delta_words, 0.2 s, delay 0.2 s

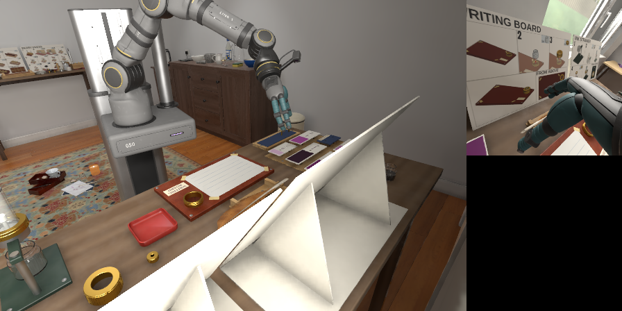R 128 214 614, 38 92 -11, -26 0 -97, 81, tips 13 -10 103, 18 89 104, 3 90 105. Base. Camera 1144, -2 45 89, 100 5 0

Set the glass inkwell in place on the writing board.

R left 2 up 1 away 1t500500500 B514532500
